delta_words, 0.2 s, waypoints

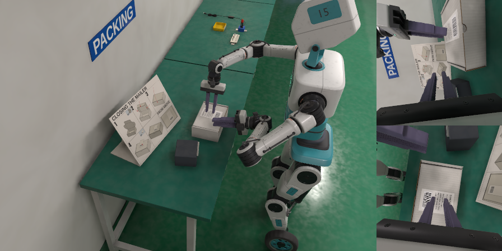R 126 1236 1463, -7 98 -20, -95 0 31, 27. L 143 1190 1313, -92 24 30, 23 97 -8, 18. Base. Camera 1341, 0 68 73, 100 0 0

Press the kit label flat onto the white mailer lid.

R right 25 down 14 near 8 tipnear 1 close 1 L left 47 up 23 near 59 tipaway 0 open 55 B500500500
